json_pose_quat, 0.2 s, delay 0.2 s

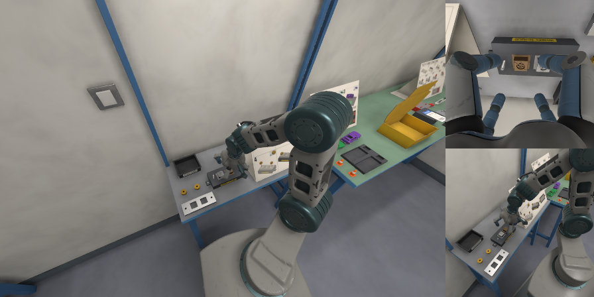R 485 -2 99, 32 0 -95, 51 84 17, 89, tips 0 -54 158, 54 0 157, 0 54 158, -53 0 157. Base. Camera 17 145 761, 66 -15 -74, -23 -97 0
{"arm": {"position": [0.485, -0.002, 0.099], "rotation": [0.154, 0.278, 0.947, 0.045], "gripper": 0.089, "thumb": [0.000, -0.054, 0.158], "index": [0.054, 0.000, 0.157], "middle": [0.000, 0.054, 0.158], "ring": [-0.053, 0.000, 0.157]}, "base": [0.000, 0.000, 0.000]}

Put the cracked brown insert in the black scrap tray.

{"arm": {"position": [0.487, -0.002, 0.095], "rotation": [0.125, 0.280, 0.951, 0.035], "gripper": 0.067, "thumb": [0.000, -0.042, 0.158], "index": [0.042, 0.000, 0.157], "middle": [0.000, 0.042, 0.158], "ring": [-0.041, 0.000, 0.157]}}
